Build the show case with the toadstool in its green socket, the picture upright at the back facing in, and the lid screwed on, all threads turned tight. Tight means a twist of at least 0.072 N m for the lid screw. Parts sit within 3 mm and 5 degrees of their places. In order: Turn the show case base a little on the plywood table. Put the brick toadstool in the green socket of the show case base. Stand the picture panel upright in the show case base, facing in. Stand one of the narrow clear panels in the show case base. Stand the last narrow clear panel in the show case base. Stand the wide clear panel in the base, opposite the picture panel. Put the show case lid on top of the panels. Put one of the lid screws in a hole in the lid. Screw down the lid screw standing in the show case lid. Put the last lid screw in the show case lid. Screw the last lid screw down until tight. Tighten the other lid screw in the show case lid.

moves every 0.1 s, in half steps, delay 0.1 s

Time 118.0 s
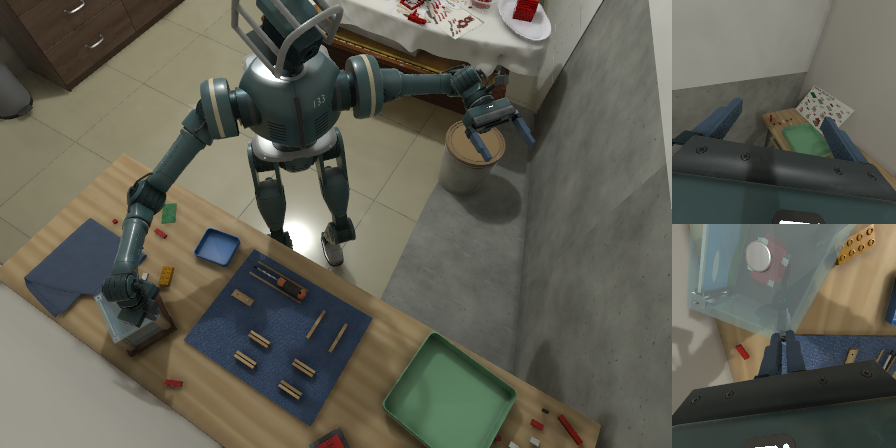C562 R371797330500600500550499587008e366758404 L601700398538514409408499462110e598742502

R500498500500610500500
R500498500500570500500
R500498500500528500500
hold
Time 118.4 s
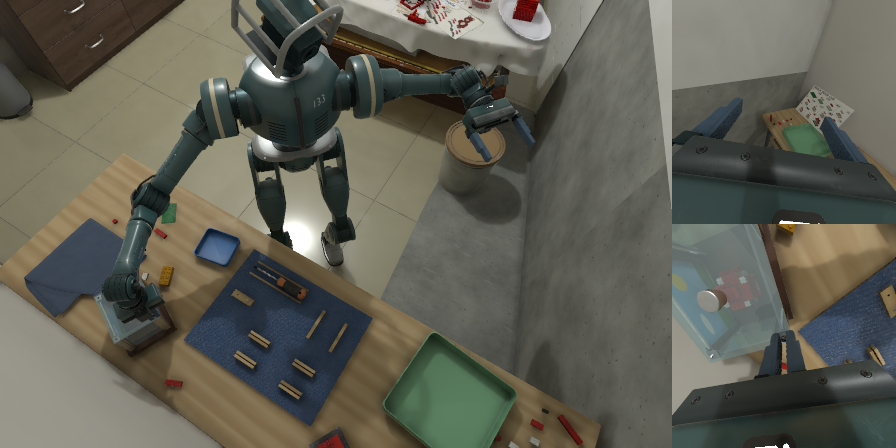C562 R371797330500600500587500549008e367760403 L601700398538514409408499462110e598742502

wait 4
R500496500
hold
hold
R500496500500488500510
R500496500500470500507
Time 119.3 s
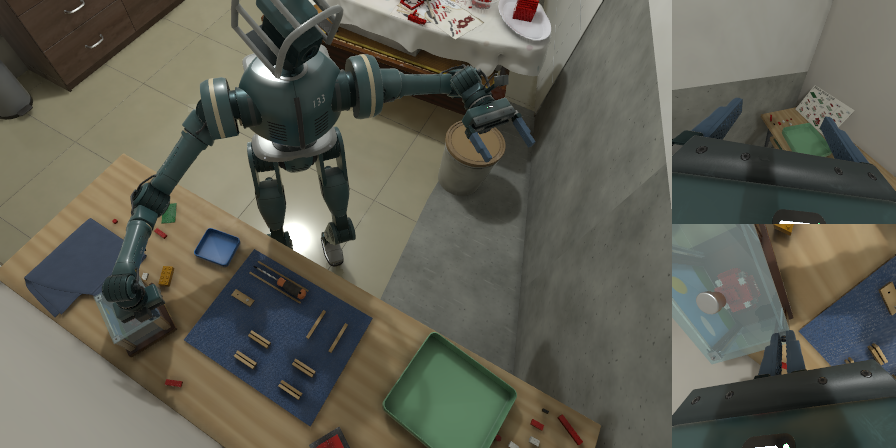C562 R371797330500600500587500550008e367760403 L601700398538514409408499462110e598742502

R500498500500434500500
R500502500500400500500
R499502501500384500500
R501500501499382501500e492492503
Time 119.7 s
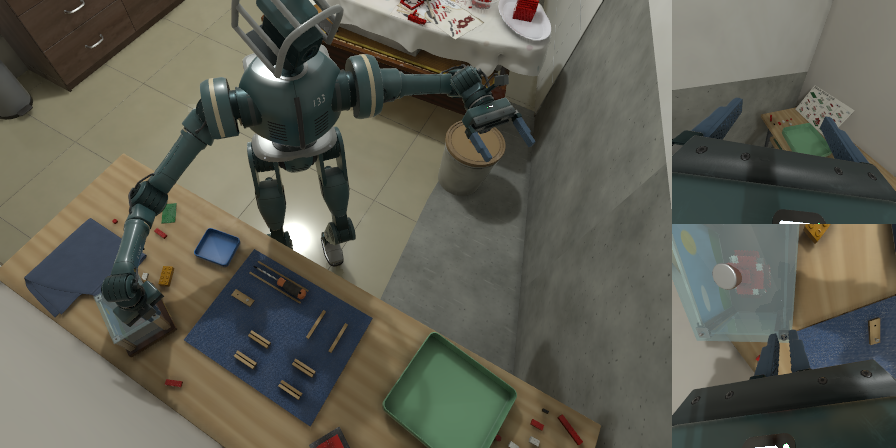C562 R371797330500600500548499588015e365757404 L601700398538514409408499462110e598742502

R500500500499382501500
R500500500500380500500
R500500500500380500500
R500500500500380500500
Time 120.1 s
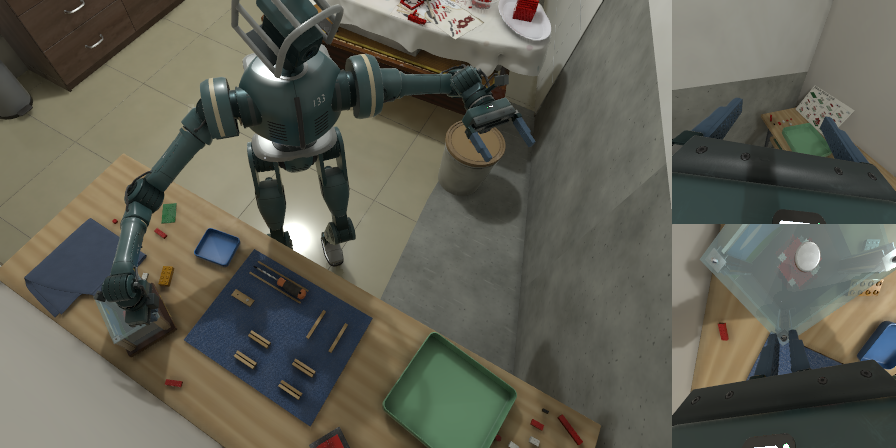C562 R371797330500600500463500593015e363755404 L601700398538514409408499462110e598742502

R500500500500380500500
R500500500500380500500
R500500500499380501500
R500500500497380500500
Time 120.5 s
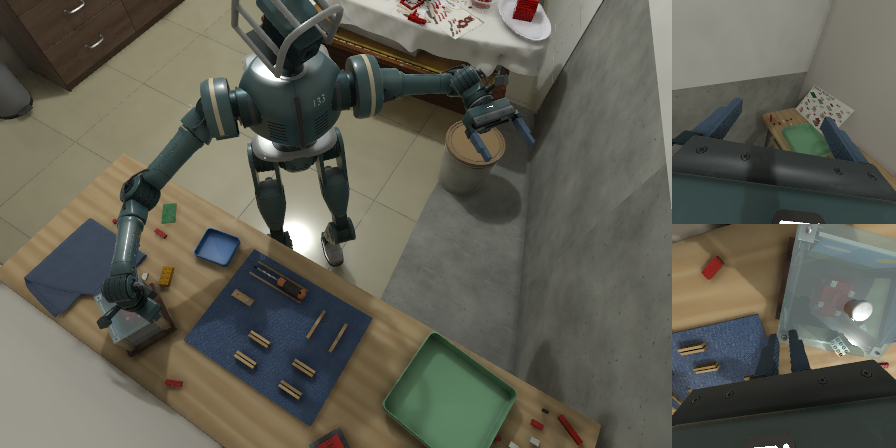C562 R371797330500600501405500531015e361752404 L602700398538514409408499462110e598742502

R500500500499380499500
R500500500500380500500e499496499
R500500500500380500500
R501500501500380500500
